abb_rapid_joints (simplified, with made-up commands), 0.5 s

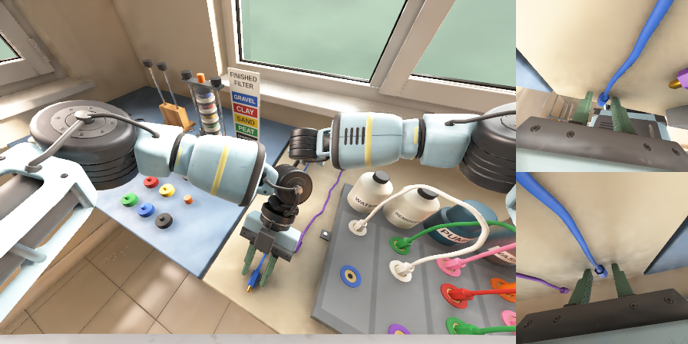R joints 129 21 -117 86 -128 76 -70, 679 -187 16, 59 -36 -73, 52 85 0, 35. L joints 127 0 -111 93 -50 91 57, 312 6 16, -60 32 -73, -47 -88 0, 33. Torso joints 297. Base. Head 0 48. Camera 225 0 436, 67 0 -74, 0 -100 0
T_ROB_R: MoveAbsJ [129.5,21.3,-116.6,86.5,-128.0,75.6,-70.3], v10, fine, tool0;
T_ROB_R: g_MoveTo 35.1;
T_ROB_L: MoveAbsJ [127.2,0.4,-111.3,93.0,-50.1,91.0,56.7], v10, fine, tool0;
T_ROB_L: g_MoveTo 33.1;
Set_torso [296.6];
Set_base [0.0,0.0,0.0];
Set_head [0.1,47.9];

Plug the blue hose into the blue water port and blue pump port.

T_ROB_R: MoveAbsJ [129.3,21.2,-116.6,86.2,-127.6,75.4,-70.6], v10, fine, tool0;
T_ROB_R: g_MoveTo 0.1;
T_ROB_L: MoveAbsJ [127.0,0.3,-111.5,92.8,-50.3,90.8,56.6], v10, fine, tool0;
T_ROB_L: g_MoveTo 0.1;
